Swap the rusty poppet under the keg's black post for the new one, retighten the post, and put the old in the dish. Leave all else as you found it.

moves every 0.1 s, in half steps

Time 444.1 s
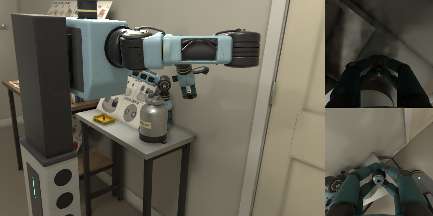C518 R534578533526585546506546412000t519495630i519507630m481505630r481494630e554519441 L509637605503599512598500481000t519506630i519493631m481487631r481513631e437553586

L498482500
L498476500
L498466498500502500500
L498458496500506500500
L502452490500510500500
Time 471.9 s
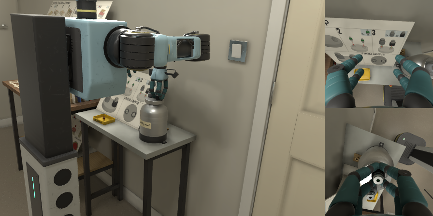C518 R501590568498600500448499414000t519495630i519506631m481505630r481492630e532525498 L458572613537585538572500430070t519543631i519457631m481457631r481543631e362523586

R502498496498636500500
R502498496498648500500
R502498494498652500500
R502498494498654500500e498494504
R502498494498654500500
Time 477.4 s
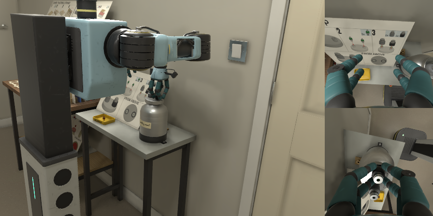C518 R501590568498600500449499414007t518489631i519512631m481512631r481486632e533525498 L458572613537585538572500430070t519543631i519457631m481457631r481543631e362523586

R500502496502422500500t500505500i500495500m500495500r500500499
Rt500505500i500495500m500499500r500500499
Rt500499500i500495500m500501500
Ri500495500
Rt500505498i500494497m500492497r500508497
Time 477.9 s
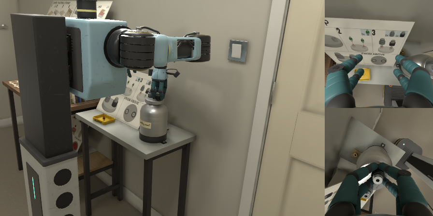C518 R501590567498600500473499404000t519490631i519506631m481510631r481485631e533526497 L458572613537585538572500430070t519543631i519457631m481457631r481543631e362523586

Rt500511496i500488494m500485494r500516494
R500498498500516500500t500514494i500483490m500480491r500521491e496490506
R500498498500544500500t500509496i500490494m500488494r500513494
R500498496498580500500i500490494m500489495r500512495
R500498496498614500500
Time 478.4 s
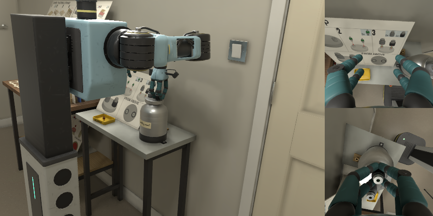C518 R501590568498600500448499414000t519493630i519505630m481507630r481490630e532525498 L458572613537585538572500430070t519543631i519457631m481457631r481543631e362524586

R500498496498636500500t500509496i500488494m500487494
R500498496498646500500t500510496i500486493m500485493r500514494e498494502
R502498496498650500500t499511495i500485492m500484492r500516493
R502498496496652500500t499512494i500484491m500483491r500517492
R502498494496652500500i500483491
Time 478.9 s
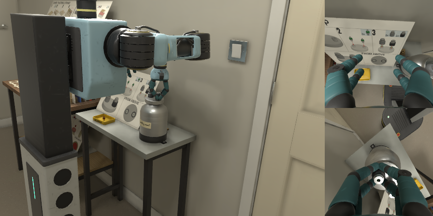C518 R501591568498600500401498488000t519494630i519506630m481507630r481491630e532525498 L458572613537585538572500430070t519543631i519457631m481457631r481543631e362523586

R502498494498654500500e498496504
R502498494498654500500
R502498494498652500500m500482491
R502498494498652500500e498496502
R502498494498652500500
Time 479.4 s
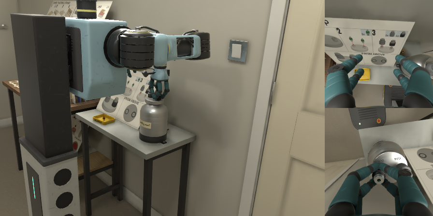C518 R501591568499600500450499586000t519495630i519506630m481507630r481492630e532524498 L458572613537585538572500430070t519543631i519457631m481457631r481543631e362523586

R502498494498652500500
R502498494498652500500e498498504
R502498494498654502500
R502498494498654502500e500494502
R502498492498654502500
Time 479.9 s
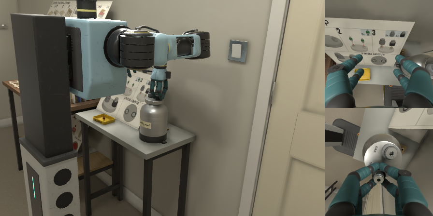C518 R501591568498600500551501586000t519495630i519506630m481507630r481492630e532524498 L458572613537585538572500430070t519543631i519457631m481457631r481543631e362523586

R500498492498652500500
R500498492498652500500e496492504 Le502502500
R500498492498652500500e496490504
R500498492498652500500e496490504
R500498492498652500500e496492504
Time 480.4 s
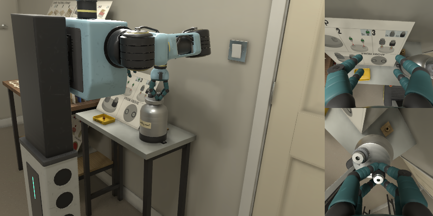C518 R501591568499600500600501498000t519495630i519506630m481506630r481492630e532522498 L458572613537585538572500430070t519543631i519457631m481457631r481543631e362523586

R500498492498644500500t499509495i500485492m500485492r500513493
R500498492498628500500t499502498i500495496m500495496r500505497
R498498494498598500500t499493500i500506500m500506500r500496500
R498498494t499491501i500510501m500510501r500493501
R498498494500528500500t499491501i500511501m500510501r500493501
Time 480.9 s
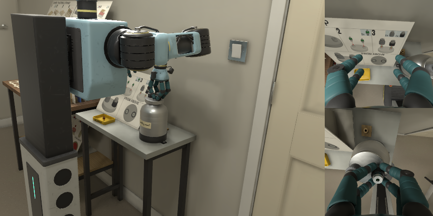C518 R502591568499600500574501433008t519487631i519511630m481512630r481487630e532521498 L458572613537585538572500430070t519543631i519457631m481457631r481543631e362523586

Rt499493501i500509501m500507501r500494501
Ri500504501m500502501r500497501
Rt500499500i500500501r500500501
Rt500502500m500499500r500501500
R500498498500494500500
R500496498500468500500
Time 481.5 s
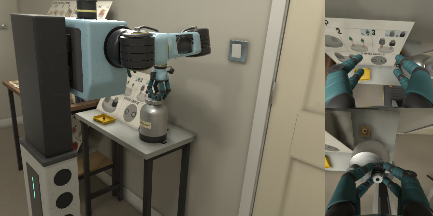C518 R501591568499600500573501431016t518484631i519516631m481516631r481484631e532521498 L458572613537585538572500430070t519543631i519457631m481457631r481543631e362523586

R500494496502436500500
R500494496502402500500e500500500
R500494496502376500500
R500494496502358500500
R500494498502352500500e498504502
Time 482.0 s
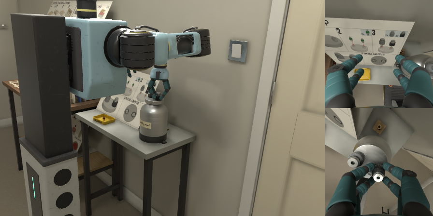C518 R501590568499600500599501490015t518484631i519516632m481515631r481485631e532522498 L458572613537585538572500430070t519543631i519457631m481457631r481543631e362523586

R500494498502348500500
R500492498502348500500
R500494496502348500500e500504500
R500496496502348500500
R500498496502348500500
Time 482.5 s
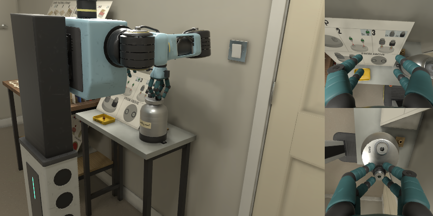C518 R502589568499600500558501581015t518484631i519516632m481515631r481485631e532523498 L458572613537585538572500430070t519543631i519457631m481457631r481543631e362523586

R500498498502348500500e500504502
R500498498502348500500
R500498498502348500500
R498500496502348500500e498504504
R500500496502348500500
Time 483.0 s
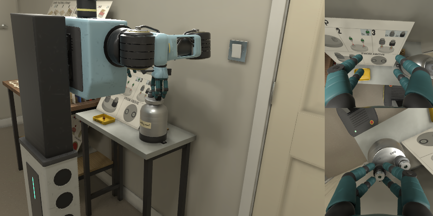C518 R501589568499600500458499591015t518484631i519516632m481515631r481485631e533524498 L458572613537585538572500430070t519543631i519457631m481457631r481543631e362523586

R500500496502348500500
R500498498502348500500e498500502
R500500498502348500500
R498502496502348500500
R498502496502348500500
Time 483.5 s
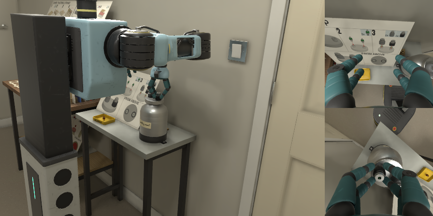C518 R501589568498600500400498508015t518484631i519516632m481515631r481485631e533524498 L458572613537585538572500430070t519543631i519457631m481457631r481543631e362523586

R500504496502348500500e498500502
R500504498504348500500
R500504498504350500500t500505500i500494499m500495500r500505500
R500504496504364500500
R500502496502384500500t500505500i500494500m500495500r500505500
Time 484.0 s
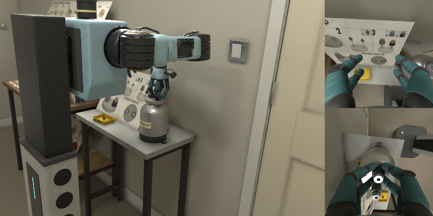C518 R501590568498600500442499418008t518488631i519512631m481512631r481487631e533525498 L458572613537585538572500430070t519543631i519457631m481457631r481543631e362523586

R500502496502422500500t500505500i500495500m500495500r500499500
Rt500505500i500495500m500501500
Rt500505500i500495500m500501500
Rt500503499i500496498m500495498r500507498
Rt500506496i500490495m500487495r500514495
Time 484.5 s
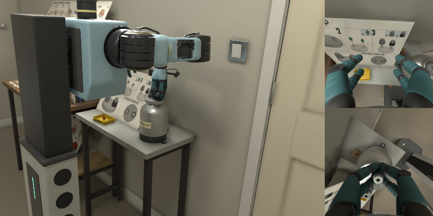C518 R502590568498600500473499404000t518493632i519507631m481511631r481486631e533526497 L458572613537585538572500430070t519543631i519457631m481457631r481543631e362523586

Rt500508495i500488493m500485493r500517493
R498498496500516498500m500486494
R500498496500544498500m500487494e498492502
R500498496498578500500
R500496498498608500500
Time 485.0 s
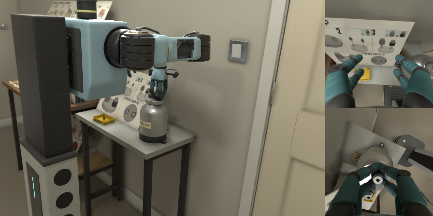C518 R501591568499600500455499411000t519496629i519503629m481507630r481490630e533526498 L458572613537585538572500430070t519543631i519457631m481457631r481543631e362524586

R500496496498630500500t500506498i500491496m500486494r500514494e498496502
R502498496498640500500t500507497i500489495m500485493r500516493
R502498496498644500500t499508496i500487493m500483491r500517492
R502498496498646500500t499508496i500486492m500482491r500518491e498498502
R502498494498648500500
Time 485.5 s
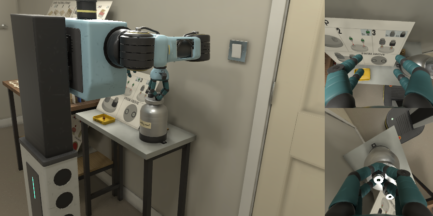C518 R501591568498600500401498483000t519497629i519503629m481506630r481492630e532526498 L458572613537585538572500430070t519543631i519457631m481457631r481543631e362524586

R502498494498648500500e496492506
R502498494498646500500
R502498494498646500500m500483491
R500496494498646500500i500485492e498496502
R500498494498646502500
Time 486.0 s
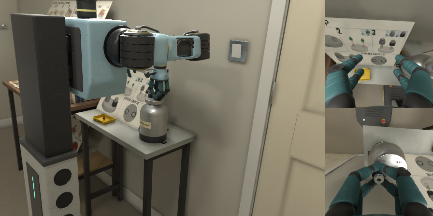C518 R501591568499600500434499575000t519498629i519503629m481506630r481493629e532525498 L458572613537585538572500430070t519543631i519457631m481457631r481543631e362523586

R500498494498646502500
R500498494498648500500e498496502
R500498494498648500500
R500498494498648500500
R502498494498646500500e498496504
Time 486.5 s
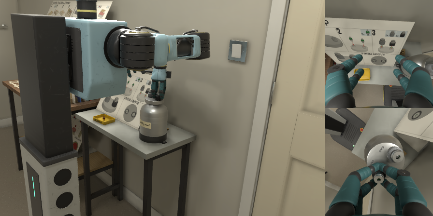C518 R501591568499600500530500596000t519498629i519503630m481506630r481494629e532524498 L458572613537585538572500430070t519543631i519457631m481457631r481543631e362523586

R502498492498646500500
R500498492498638500500
R500498492498624500500t499508496e500496502
R500498492498594500500e496492502
R500498492500556500500e498492502
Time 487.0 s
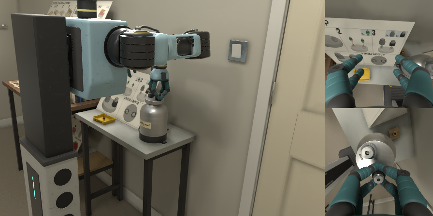C518 R501591568499600500591501541000t520497629i519503629m481505630r481494629e532523498 L458572613537585538572500430070t519543631i519457631m481457631r481543631e362523586

Re500498500
Rr500514493
hold
hold
R500496492500532500500
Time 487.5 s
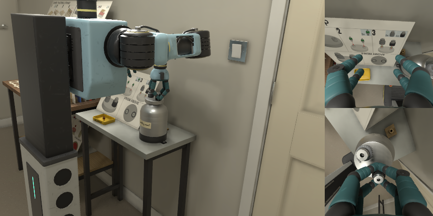C518 R501591568499600500597501525000t520496629i519502629m481505630r481496629e532523498 L458572613537585538572500430070t519543631i519457631m481457631r481543631e362523586

R500496492500560500500m500483491
R500498492500558502500
hold
hold
R500496494498506500500
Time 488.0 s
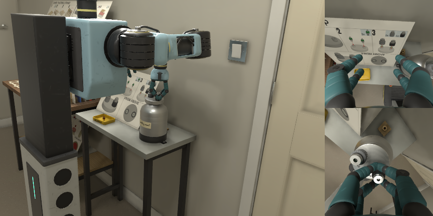C518 R501591568498600501600502498000t520494630i519501629m481505630r481497629e533523498 L458572613537585538572500430070t519543631i519457631m481457631r481543631e362523586

hold
hold
R500496492500502500500
hold
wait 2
R500496492500526500500
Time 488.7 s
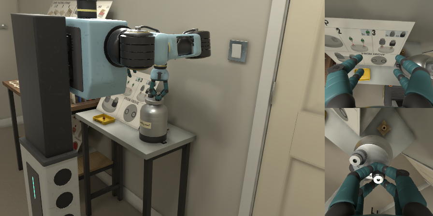C518 R501591568499600500600501497000t520494630i519501629m481505630r481497629e532523498 L458572613537585538572500430070t519543631i519457631m481457631r481543631e362523586

R500496492500546500500
R500496494500546500500e498496500
hold
hold
hold
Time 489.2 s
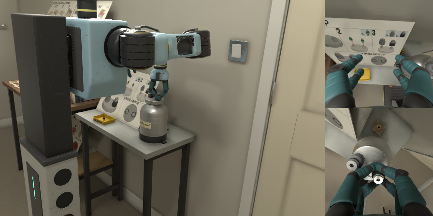C518 R501591568499600500597501478000t519492631i519499628m481507631r481499628e532523498 L458572613537585538572500430070t519543631i519457631m481457631r481543631e362523586

hold
hold
R498496494502504500500t499513494i500491494m500483491r500508495
R498496494502498500500t499505497i500501499m500493496r500500499
R500496494500488502500t499496499i500512502m500504499r500489502
R500496494500478502500t499493500i500516503m500508500r500486503
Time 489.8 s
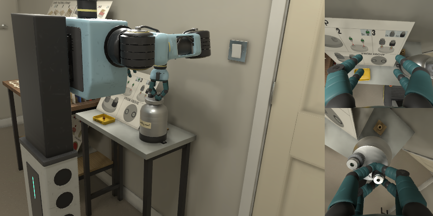C518 R501591568499600500598501481000t519492630i519500628m481507630r481498628e532523498 L458572613537585538572500430070t519543631i519457631m481457631r481543631e362523586

R500494492500472500500t499492501i500519504m500510501r500484504
R500494492502470500500t500493501i500521505m500509502r500481505
R500494492502478500500t500498500i500523505m500504501r500480505
Ri500524505m500501500r500480505
Rm500499500r500495501
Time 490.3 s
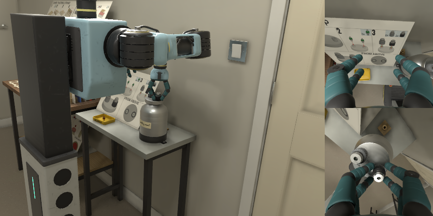C518 R501590567499600501600501499023t518484631i519523632m481517631r481478632e533523497 L458572613537585538572500430070t519543631i519457631m481457631r481543631e362523586

Ri500499500r500504499
Ri500492499m500499500r500507499
Rt500501500i500491499
Ri500494499
hold
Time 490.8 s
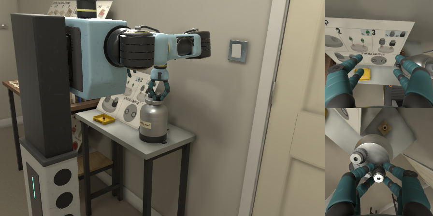C518 R501591568499600500600501499016t518484631i519517631m481516631r481484631e532523498 L458572613537585538572500430070t519543631i519457631m481457631r481543631e362523586

R500490496t500487500i500511500m500512500r500488500
R500476498t500477500i500521500m500522500r500478500
R500454498t500480500i500520500
R500434496e498466502
R504420486506500498500e512454484
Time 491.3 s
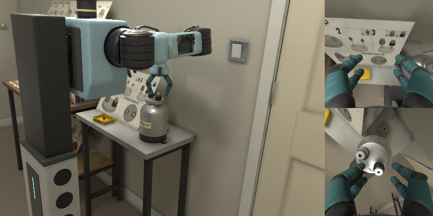C518 R501583568499600501600501499057t518463631i519536631m481536631r481464631e533521497 L458572613537585538572500430070t519543631i519457631m481457631r481543631e362523586

R513412468518500495500
R522418449530500491500
R528432437538500489500
R530448431542500487500
R530462429544500487500
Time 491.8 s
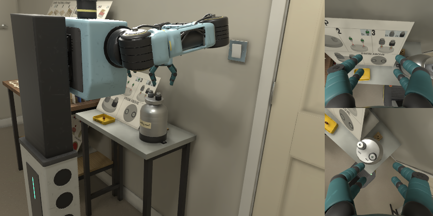C518 R506569558506597523600495498059t518462631i519538631m481538631r481463631e543511483 L458572613537585538572500430070t519543631i519457631m481457631r481543631e362523586

R530470429544500487500
R528474431542500489500e543488385
R526476435536500491500
R522478441528500493500
R515482454518500495500
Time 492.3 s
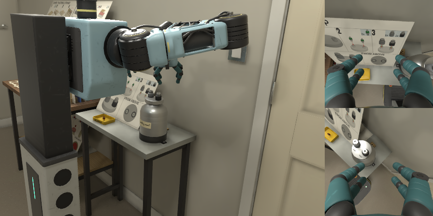C518 R512564546512587548599488496059t518462631i519538631m481538631r481463631e552509461 L458572613537585538572500430070t519543631i519457631m481457631r481543631e362523586

R511490470
hold
hold
R500498498500500500500
hold
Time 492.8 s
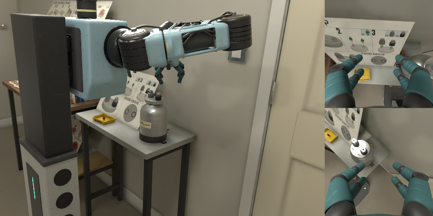C518 R513563544513585550599487495059t518462631i519538631m481538631r481463631e553509456 L458572613537585538572500430070t519543631i519457631m481457631r481543631e362523586

hold
hold
hold
hold
hold
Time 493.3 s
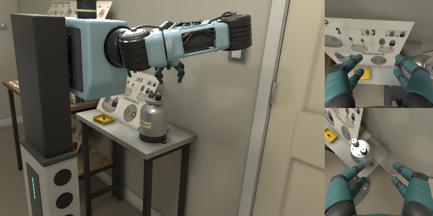C518 R513563544513585550599487495059t518462631i519538631m481538631r481463631e553509456 L458572613537585538572500430070t519543631i519457631m481457631r481543631e362523586

done
